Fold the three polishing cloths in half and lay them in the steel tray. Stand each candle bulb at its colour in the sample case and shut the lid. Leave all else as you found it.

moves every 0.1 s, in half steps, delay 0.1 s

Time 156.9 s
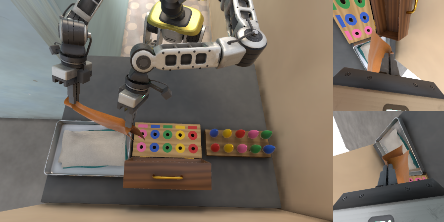C568 R430636316476579443530561573002e415635398 L477636296476579444470438427002e560598342

hold
hold
hold
hold
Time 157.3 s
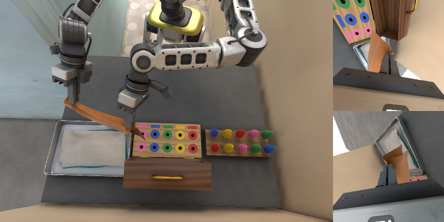C568 R430636316476579443530561573002e415635398 L477636296476579444470438427002e560598342

hold
hold
hold
hold
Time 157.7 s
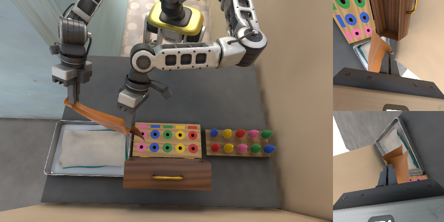C568 R430636316476579443530561573002e415635398 L477636296476579444470438427002e560598342

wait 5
B500500498
B500500489
B500500481
B500500482
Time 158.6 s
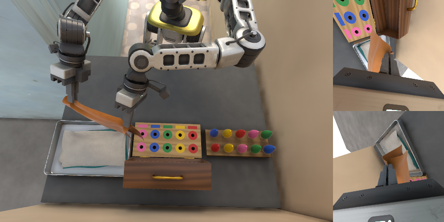C568 R427636318475579444532561572002e414635399 L474636297474579444468438428002e559598342

hold
hold
hold
hold
